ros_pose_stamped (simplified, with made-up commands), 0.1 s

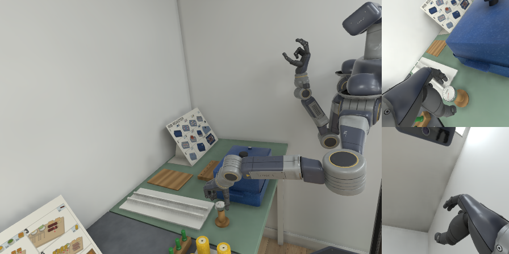R 337 -153 631, 66 14 74, -70 -26 67, 67, tips 15 6 124, 23 88 126, 6 88 125, -10 40 66, -22 39 60. L 523 436 104, 0 0 -100, -88 47 0, 66, tips 15 -6 125, 24 -87 126, 6 -87 125, -10 -40 66, -21 -39 60. Base. Camera 186 1110 694, 50 -80 -33, -86 -49 -13
right_pose: {position: {x: 0.3366, y: -0.1526, z: 0.6310}, orientation: {x: 0.245, y: 0.266, z: 0.756, w: 0.546}}
right_gripper: {position: 0.0673}
right_thumb: {thumb_x: 0.0147, thumb_y: 0.0056, thumb_z: 0.1241}
right_index: {index_x: 0.0234, index_y: 0.0877, index_z: 0.1258}
right_middle: {middle_x: 0.0064, middle_y: 0.0881, middle_z: 0.1252}
right_ring: {ring_x: -0.0100, ring_y: 0.0400, ring_z: 0.0660}
right_little: {little_x: -0.0216, little_y: 0.0391, little_z: 0.0597}
left_pose: {position: {x: 0.5235, y: 0.4363, z: 0.1041}, orientation: {x: 0.514, y: -0.858, z: 0.001, w: 0.002}}
left_gripper: {position: 0.0663}
left_thumb: {thumb_x: 0.0152, thumb_y: -0.0059, thumb_z: 0.1245}
left_index: {index_x: 0.0240, index_y: -0.0874, index_z: 0.1256}
left_middle: {middle_x: 0.0063, middle_y: -0.0871, middle_z: 0.1254}
left_ring: {ring_x: -0.0103, ring_y: -0.0397, ring_z: 0.0662}
left_little: {little_x: -0.0215, little_y: -0.0390, little_z: 0.0598}
base: {forward: 0.0000, left: 0.0000, turn_left: 0.000}

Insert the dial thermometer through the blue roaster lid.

right_pose: {position: {x: 0.3363, y: -0.1527, z: 0.6311}, orientation: {x: 0.244, y: 0.266, z: 0.756, w: 0.546}}
right_gripper: {position: 0.0671}
right_thumb: {thumb_x: 0.0147, thumb_y: 0.0055, thumb_z: 0.1240}
right_index: {index_x: 0.0235, index_y: 0.0870, index_z: 0.1257}
right_ring: {ring_x: -0.0100, ring_y: 0.0405, ring_z: 0.0660}
right_little: {little_x: -0.0212, little_y: 0.0391, little_z: 0.0600}
left_pose: {position: {x: 0.5230, y: 0.4363, z: 0.0910}, orientation: {x: 0.510, y: -0.860, z: 0.000, w: -0.002}}
left_gripper: {position: 0.0661}
left_thumb: {thumb_x: 0.0156, thumb_y: -0.0061, thumb_z: 0.1246}
left_index: {index_x: 0.0239, index_y: -0.0869, index_z: 0.1256}
left_middle: {middle_x: 0.0058, middle_y: -0.0872, middle_z: 0.1253}
left_ring: {ring_x: -0.0099, ring_y: -0.0398, ring_z: 0.0657}
left_little: {little_x: -0.0212, little_y: -0.0390, little_z: 0.0598}
base: {forward: 0.0001, left: -0.0001, turn_left: 0.000}
